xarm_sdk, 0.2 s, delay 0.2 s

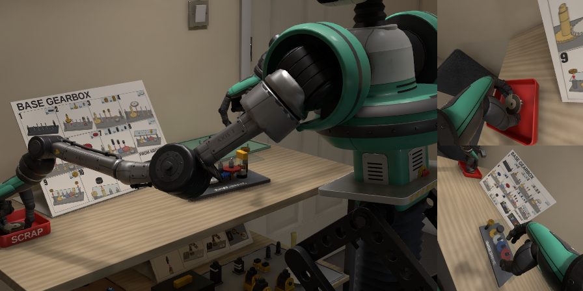R 423 -47 191, 0 0 -100, 91 41 0, 46, tips 15 16 124, 24 77 125, 6 77 125, -10 40 66, -21 39 60. L 645 486 21, 0 0 -100, -87 -49 0, 43, tips 16 -17 124, 24 -75 126, 6 -76 125, -10 -43 56, -22 -42 51. Base. Camera -548 1142 580, 63 -72 -28, -75 -66 0
right.set_servo_cartesian([423.2, -46.9, 191.3, -179.9, -0.3, 114.5])
right.set_gripper_position(405)
right.move_thumb(15.1, 16.5, 124.4)
right.move_index(23.6, 77.3, 125.4)
right.move_middle(6.0, 77.2, 125.0)
right.move_ring(-9.8, 40.3, 66.0)
right.move_little(-20.9, 38.7, 59.7)
left.set_servo_cartesian([645.4, 486.1, 20.8, 179.8, 0.3, -60.4])
left.set_gripper_position(384)
left.move_thumb(15.7, -17.1, 124.3)
left.move_index(23.7, -75.5, 125.7)
left.move_middle(6.4, -75.6, 125.2)
left.move_ring(-10.3, -42.8, 55.5)
left.move_little(-21.9, -41.8, 50.7)
base.move(0.0, 0.0, 0.0)

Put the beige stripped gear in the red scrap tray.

right.set_servo_cartesian([423.8, -46.6, 191.0, -179.8, -0.3, 114.5])
right.move_thumb(14.9, 16.6, 124.4)
right.move_middle(5.9, 76.8, 125.2)
right.move_ring(-9.8, 40.4, 65.9)
right.move_little(-20.6, 38.6, 59.8)
left.set_servo_cartesian([645.7, 486.3, 20.2, 179.7, 0.3, -60.4])
left.set_gripper_position(292)
left.move_thumb(15.5, -20.0, 123.8)
left.move_index(23.7, -73.9, 125.1)
left.move_middle(6.4, -74.0, 124.7)
left.move_ring(-10.6, -42.3, 56.0)
left.move_little(-21.5, -41.8, 50.7)
